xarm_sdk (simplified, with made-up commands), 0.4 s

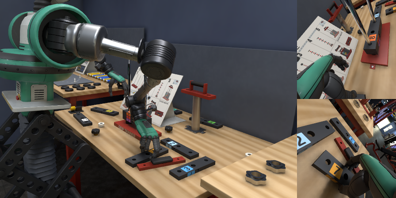R 321 -268 16, -17 -3 -98, 12 -99 1, 43, tips 16 20 124, 23 78 125, 6 78 125, -10 40 58, -21 40 53. L 461 222 139, 0 0 -100, -71 70 0, 66, tips 15 -7 124, 24 -87 125, 6 -87 125, -10 -40 66, -21 -39 59. Base. Camera -219 -1009 483, 57 78 -25, 81 -58 2
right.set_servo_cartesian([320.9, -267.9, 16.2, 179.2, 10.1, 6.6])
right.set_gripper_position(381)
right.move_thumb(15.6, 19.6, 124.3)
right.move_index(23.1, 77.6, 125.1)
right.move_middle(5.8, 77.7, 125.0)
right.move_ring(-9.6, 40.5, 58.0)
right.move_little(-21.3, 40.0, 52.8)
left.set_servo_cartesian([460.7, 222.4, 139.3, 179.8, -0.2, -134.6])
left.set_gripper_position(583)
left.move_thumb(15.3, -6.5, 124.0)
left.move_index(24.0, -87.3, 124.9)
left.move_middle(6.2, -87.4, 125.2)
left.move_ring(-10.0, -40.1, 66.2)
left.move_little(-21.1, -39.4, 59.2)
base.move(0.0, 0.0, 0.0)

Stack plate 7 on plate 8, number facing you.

right.set_servo_cartesian([322.8, -267.0, 55.5, 179.4, 10.1, 6.5])
right.set_gripper_position(251)
right.move_thumb(18.5, 53.6, 113.1)
right.move_index(21.5, 58.2, 121.2)
right.move_middle(5.2, 59.5, 119.9)
right.move_ring(-10.6, 41.7, 56.6)
right.move_little(-21.2, 41.1, 51.6)
left.set_servo_cartesian([460.5, 222.6, 139.3, 179.8, -0.2, -134.6])
left.set_gripper_position(585)
left.move_thumb(15.5, -6.5, 124.0)
left.move_index(23.9, -87.5, 124.9)
left.move_middle(6.1, -87.5, 125.3)
left.move_ring(-10.0, -40.1, 65.9)
left.move_little(-20.9, -39.5, 59.2)
